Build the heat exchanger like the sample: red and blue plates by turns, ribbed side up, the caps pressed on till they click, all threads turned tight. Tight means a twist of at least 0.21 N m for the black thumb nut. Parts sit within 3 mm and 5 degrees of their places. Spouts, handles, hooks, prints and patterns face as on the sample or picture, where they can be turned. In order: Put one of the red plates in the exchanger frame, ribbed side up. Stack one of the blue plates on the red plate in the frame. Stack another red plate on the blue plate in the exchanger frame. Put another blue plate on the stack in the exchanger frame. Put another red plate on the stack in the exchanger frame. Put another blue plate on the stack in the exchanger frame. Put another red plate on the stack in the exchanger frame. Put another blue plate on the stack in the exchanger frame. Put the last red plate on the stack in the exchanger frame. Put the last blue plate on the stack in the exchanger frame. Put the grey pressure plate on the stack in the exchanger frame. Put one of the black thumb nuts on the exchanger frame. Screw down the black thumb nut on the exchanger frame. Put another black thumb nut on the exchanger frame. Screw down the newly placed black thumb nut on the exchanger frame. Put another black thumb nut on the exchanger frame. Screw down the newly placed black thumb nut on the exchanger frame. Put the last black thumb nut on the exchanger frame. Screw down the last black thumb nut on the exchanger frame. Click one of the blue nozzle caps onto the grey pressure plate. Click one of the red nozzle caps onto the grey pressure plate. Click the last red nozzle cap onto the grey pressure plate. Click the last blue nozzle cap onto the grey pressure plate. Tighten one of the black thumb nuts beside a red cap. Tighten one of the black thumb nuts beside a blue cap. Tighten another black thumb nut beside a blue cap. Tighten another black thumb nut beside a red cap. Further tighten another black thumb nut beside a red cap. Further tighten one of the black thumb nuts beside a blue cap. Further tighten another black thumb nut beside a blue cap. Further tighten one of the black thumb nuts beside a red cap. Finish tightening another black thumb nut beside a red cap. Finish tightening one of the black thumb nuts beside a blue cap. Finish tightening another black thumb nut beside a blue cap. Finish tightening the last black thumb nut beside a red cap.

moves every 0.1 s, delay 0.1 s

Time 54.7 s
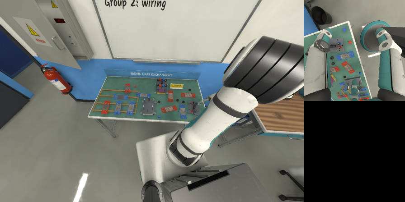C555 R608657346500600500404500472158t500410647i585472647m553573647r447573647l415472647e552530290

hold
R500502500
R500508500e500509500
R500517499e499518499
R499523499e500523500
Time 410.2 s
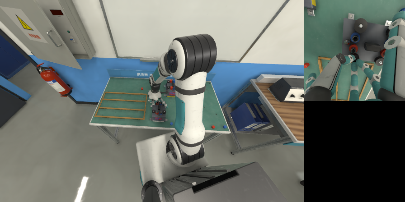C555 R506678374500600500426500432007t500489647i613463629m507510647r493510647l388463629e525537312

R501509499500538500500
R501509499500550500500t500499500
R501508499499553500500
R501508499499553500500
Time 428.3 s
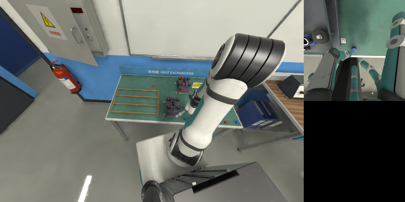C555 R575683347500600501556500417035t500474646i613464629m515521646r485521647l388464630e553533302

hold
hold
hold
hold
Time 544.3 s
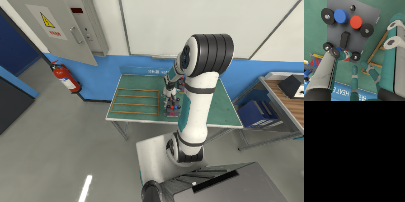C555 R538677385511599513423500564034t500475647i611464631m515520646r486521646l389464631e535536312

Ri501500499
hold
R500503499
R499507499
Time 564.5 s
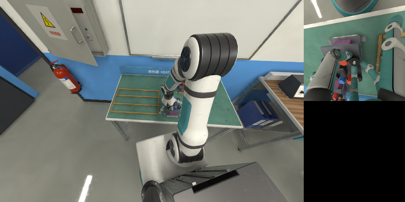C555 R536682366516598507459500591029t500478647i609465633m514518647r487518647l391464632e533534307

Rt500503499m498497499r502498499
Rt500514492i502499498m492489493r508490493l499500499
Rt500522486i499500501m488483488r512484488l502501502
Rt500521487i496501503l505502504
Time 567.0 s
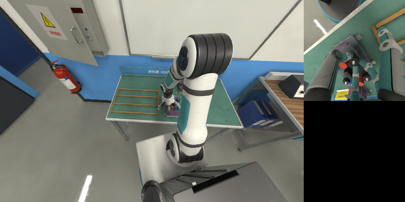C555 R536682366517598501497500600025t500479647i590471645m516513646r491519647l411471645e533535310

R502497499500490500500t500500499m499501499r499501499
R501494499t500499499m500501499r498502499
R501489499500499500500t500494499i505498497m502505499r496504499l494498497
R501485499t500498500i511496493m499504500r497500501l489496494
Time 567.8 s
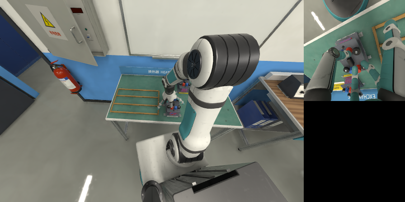C555 R536666365515599503486499599039t500472647i604466637m517522646r485523647l397466637e534530297

R501466490498500509500i507498494r494507500l493498494
R500482491499500509500t500495500i504499497m503505500
R500493494499500507500r498502500l497499498
hold
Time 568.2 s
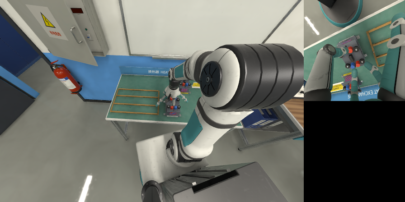C555 R536654361502600501486499599059t500462647i612464629m522530646r478530647l389464630e537528282

R501500499499500501500
hold
Rl499500499
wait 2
Rl498499498
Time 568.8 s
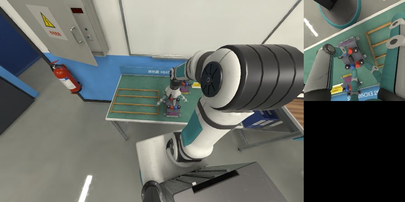C555 R536654361500600500486500599060t500462647i612464630m522531646r478531647l389464631e537528281

hold
hold
hold
hold
hold
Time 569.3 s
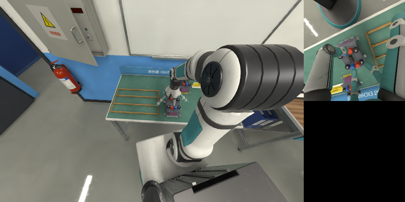C555 R536654361500600500486500599060t500462647i612464630m522531646r478531647l387463629e537528281

hold
hold
hold
hold
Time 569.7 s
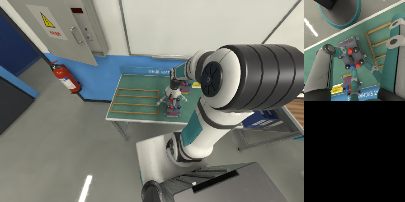C555 R536654361500600500486500599060t500462647i612464630m522531646r478531647l387463629e537528281

done
